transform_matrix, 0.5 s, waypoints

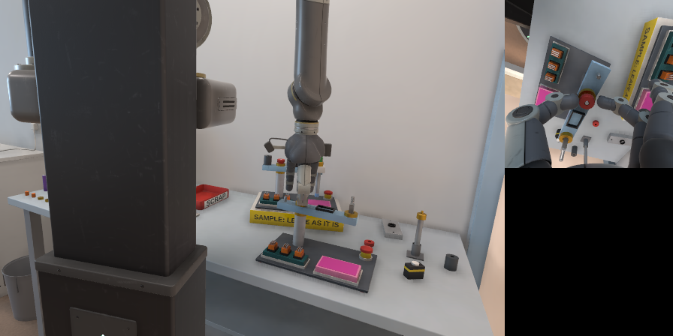R 298 -240 133, 2 0 -100, 99 13 2, 28, tips 0 -28 157, 30 108 169, 0 24 159, -30 108 169. Base. Camera -499 -290 385, 95 22 -21, 23 -97 4
matrix: -0.126 0.992 0.024 0.298 0.992 0.126 -0.001 -0.240 -0.004 0.023 -1.000 0.133; gripper: 0.028; thumb: 0.000 -0.028 0.157; index: 0.030 0.108 0.169; middle: 0.000 0.024 0.159; ring: -0.030 0.108 0.169
base: 0.000 0.000 0.000

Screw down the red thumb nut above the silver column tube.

matrix: -0.941 0.338 0.006 0.296 0.338 0.941 0.027 -0.239 0.003 0.027 -1.000 0.133; gripper: 0.023; thumb: 0.000 -0.025 0.157; index: 0.030 0.123 0.159; middle: 0.000 0.020 0.160; ring: -0.030 0.123 0.158
